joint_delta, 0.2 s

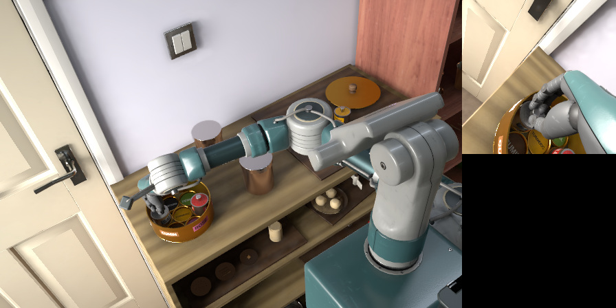R joints 92 -4 -93 74 -123 75 -104, 586 223 61, 0 1 -100, 99 15 1, 6, tips 15 37 124, 24 57 125, 7 58 125, -10 42 58, -21 41 53. Torso joints 570. Base. Camera -173 320 900, 67 -28 -69, -51 -85 -14

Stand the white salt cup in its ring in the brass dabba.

R500501500500501501499499t500500500i500501500m500500500r500499500l500500500 B500500500
